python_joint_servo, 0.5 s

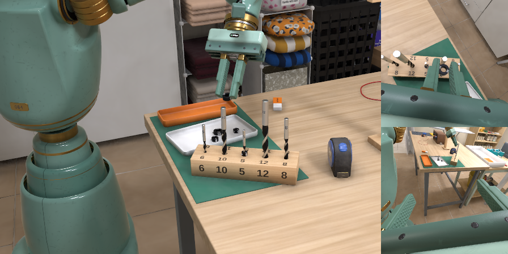R joints 63 33 -19 108 -91 101 -89, 437 -97 293, -20 94 -27, 88 30 38, 110. L joints 73 118 -70 91 144 -61 155, 365 665 167, 64 -7 -76, -11 -99 0, 18. Torso joints 263. Camera 1251 901 548, -84 -30 -44, -30 95 -7
right.servo_j([1.100, 0.579, -0.334, 1.885, -1.584, 1.766, -1.548])
right.gripper.move(0.110)
left.servo_j([1.282, 2.060, -1.224, 1.585, 2.521, -1.067, 2.705])
left.gripper.move(0.018)
torso.move(0.263)

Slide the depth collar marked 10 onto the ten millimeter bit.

left.servo_j([1.288, 2.053, -1.233, 1.588, 2.509, -1.034, 2.700])
left.gripper.move(0.010)
